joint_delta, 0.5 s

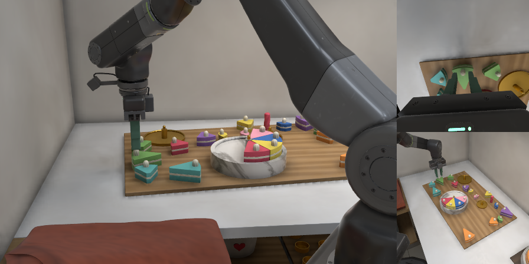R joints 5 55 63 0 61 -51, 671 -120 74, 1 0 -100, 71 -70 0, 26. Torso joints 445. Base. Camera -46 599 462, 56 -76 -34, -80 -59 0

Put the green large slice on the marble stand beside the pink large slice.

R500516505500479500474 B500500500
